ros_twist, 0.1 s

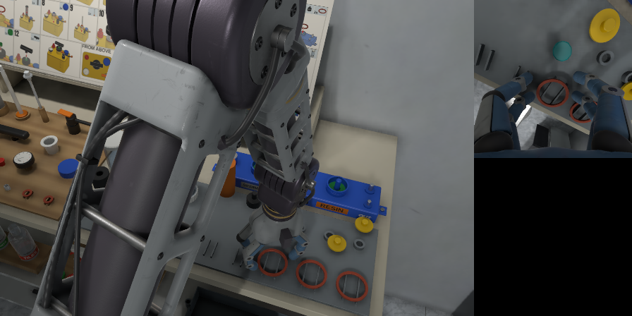R 730 -99 31, 4 3 -100, 57 -82 0, 64, tips 18 -40 147, 18 40 147, -18 40 147, -18 -40 147. Camera 287 -162 748, 66 21 -72, 32 -95 2

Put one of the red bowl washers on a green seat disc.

twist: {linear: {x: 0.000, y: 0.000, z: 0.000}, angular: {x: 0.00, y: 0.00, z: 0.00}}
gripper: {position: 0.051}
thumb: {thumb_x: 0.000, thumb_y: 0.036, thumb_z: 0.000}
index: {index_x: 0.000, index_y: -0.036, index_z: 0.000}
middle: {middle_x: 0.000, middle_y: -0.036, middle_z: 0.000}
ring: {ring_x: 0.000, ring_y: 0.036, ring_z: 0.000}
